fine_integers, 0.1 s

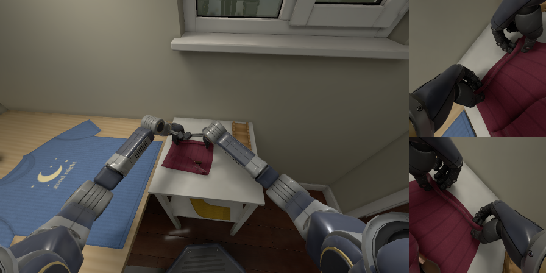R 601 -48 815, 0 0 -100, 100 2 0, 17, tips 15 31 125, 24 63 126, 6 63 125, -10 40 66, -21 39 60. L 633 97 815, 0 0 -100, -88 48 0, 17, tips 15 -31 125, 21 -63 125, 4 -63 125, -13 -62 122, -28 -65 109. Base. Camera 112 -5 1422, 67 -4 -75, -6 -100 0
60093,-4753,81515,21965,22451,68,1670,1504,3119,12458,2371,6296,12555,641,6282,12530,-985,4014,6623,-2119,3920,5974,63298,9737,81516,-15971,27028,5,1732,1505,-3051,12468,2120,-6311,12541,388,-6256,12536,-1275,-6218,12203,-2756,-6487,10925,0,0,0

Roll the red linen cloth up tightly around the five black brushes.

59888,-4798,81348,21972,22437,40,736,1498,3616,12459,2373,5737,12557,641,5769,12531,-993,4052,6615,-2049,3872,5970,63096,9868,81339,-15989,27014,8,807,1497,-3553,12468,2119,-5797,12541,388,-5742,12538,-1275,-5604,12154,-2760,-5975,10925,3,-3,0
